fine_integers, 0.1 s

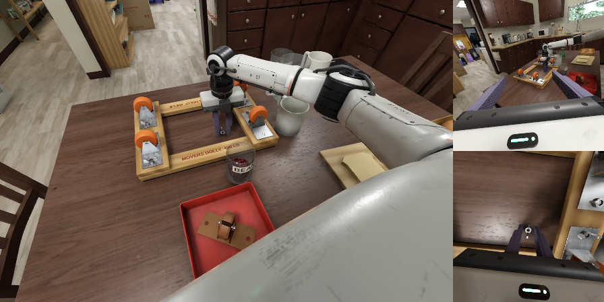R 579 -262 14, 0 0 -100, -22 -98 0, 30. L 435 345 308, 48 -86 -17, -87 -48 -1, 128. Base. Head -29 50. Camera 137 -37 504, 56 -30 -77, -48 -88 0
57929,-26209,1354,-31225,3451,33,3007,43464,34527,30820,17290,-10256,14558,12800,0,0,0,-4992,8807

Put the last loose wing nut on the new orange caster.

57945,-26203,1366,-31223,3440,-8,7,43454,34522,30827,17288,-10257,14559,12800,6,-3,1,-4985,8805
